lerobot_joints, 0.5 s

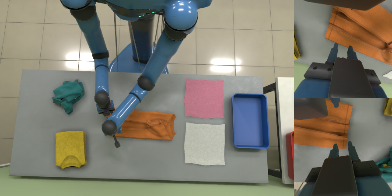R joints -21 8 114 -3 -108 -8, 486 -73 83, 24 4 -97, 45 -89 7, 33. L joints -24 33 77 -2 -107 -133, 585 -3 86, 6 2 -100, -39 92 0, 33. Torso joints 636. Base. Camera 577 180 1452, -17 -3 -99, -21 98 1
{"right_j1.pos": -20.7, "right_j2.pos": 7.8, "right_j3.pos": 113.6, "right_j4.pos": -2.8, "right_j5.pos": -107.6, "right_j6.pos": -7.7, "right_grip.pos": 35, "left_j1.pos": -24.4, "left_j2.pos": 33.1, "left_j3.pos": 76.6, "left_j4.pos": -2.5, "left_j5.pos": -107.2, "left_j6.pos": -133.3, "left_grip.pos": 35, "t1.pos": 636.3, "forward.pos": 0.0, "left.pos": 0.0, "turn_left.pos": 0.0}

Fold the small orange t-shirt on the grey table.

{"right_j1.pos": -21.4, "right_j2.pos": 6.4, "right_j3.pos": 112.3, "right_j4.pos": -2.8, "right_j5.pos": -105.0, "right_j6.pos": 7.9, "right_grip.pos": 35, "left_j1.pos": -26.9, "left_j2.pos": 38.3, "left_j3.pos": 63.7, "left_j4.pos": -0.9, "left_j5.pos": -101.6, "left_j6.pos": -140.9, "left_grip.pos": 35, "t1.pos": 636.4, "forward.pos": -0.1, "left.pos": 0.1, "turn_left.pos": 0.0}
